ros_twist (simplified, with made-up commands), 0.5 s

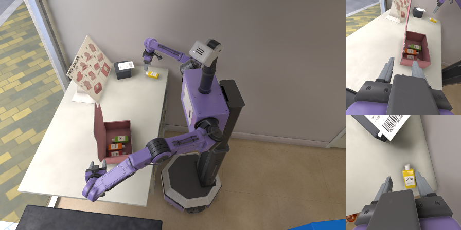R 295 -597 106, 14 -4 -99, -45 -89 -2, 64. L 629 224 205, -2 -86 -50, -100 2 0, 50. Base. Camera 409 857 1394, -14 -60 -79, -98 17 5

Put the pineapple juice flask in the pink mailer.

right_twist: {linear: {x: -0.007, y: -0.009, z: -0.037}, angular: {x: -0.10, y: -0.15, z: -0.01}}
right_gripper: {position: 0.064}
left_twist: {linear: {x: 0.000, y: 0.000, z: 0.000}, angular: {x: 0.00, y: 0.00, z: 0.00}}
left_gripper: {position: 0.050}
cmd_vel: {linear: {x: 0.000, y: 0.000}, angular: {z: 0.000}}
